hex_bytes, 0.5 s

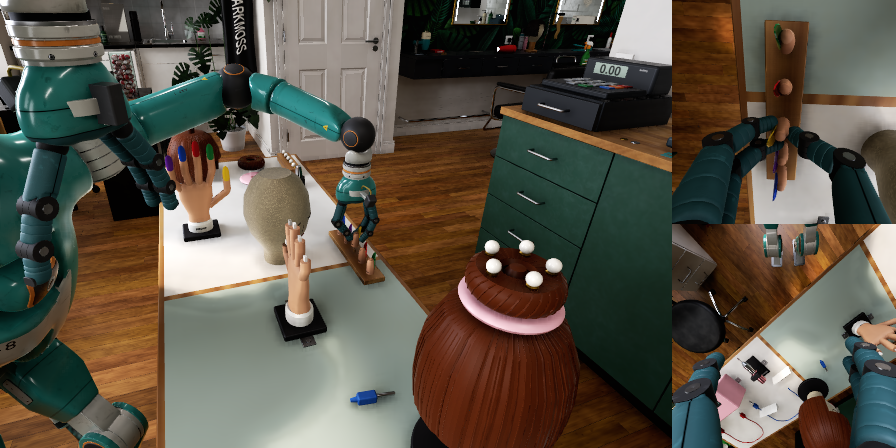R -213 192 349, 0 100 0, 32 0 95, 126, tips 0 -75 146, 12 74 147, -12 74 147. L 51 476 836, 1 100 -1, -94 1 -33, 5, tips 0 11 144, 12 -15 146, -12 -7 144. Camera 533, 1 47 88, 100 -2 0

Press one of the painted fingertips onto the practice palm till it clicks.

800800800800800800000800800800800800800800800800A1D9A349A800800800FFF800800800800800800800800800
